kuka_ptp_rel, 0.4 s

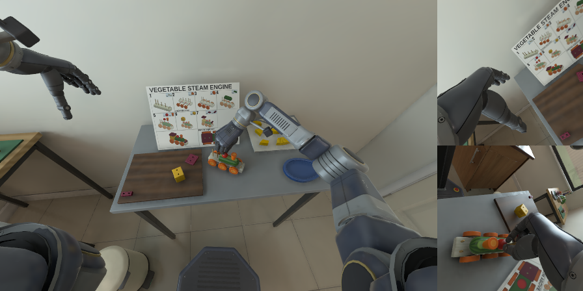R joints 19 72 -69 65 101 -89 -88, 503 -10 96, 13 10 -99, -62 79 0, 0, tips 15 38 125, 16 56 125, 6 44 75, -10 40 66, -21 39 59. L joints 74 95 -43 91 84 -102 16, 451 386 358, 0 0 -100, -100 0 0, 96, tips 15 12 123, 21 -106 124, 4 -106 125, -13 -107 122, -28 -104 102. Torso joints 579. Base. Camera 112 4 578, 66 2 -75, 3 -100 0

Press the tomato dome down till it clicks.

R: PTP_REL {A1 0.08, A2 -0.38, A3 -1.52, A4 -0.82, A5 0.44, A6 1.21, A7 -1.25}
R: GRIP(0.1)
L: PTP_REL {A1 -0.29, A2 0.16, A3 -0.16, A4 -0.42, A5 -0.09, A6 0.06, A7 -0.09}
SET_torso({t1 -1.1})
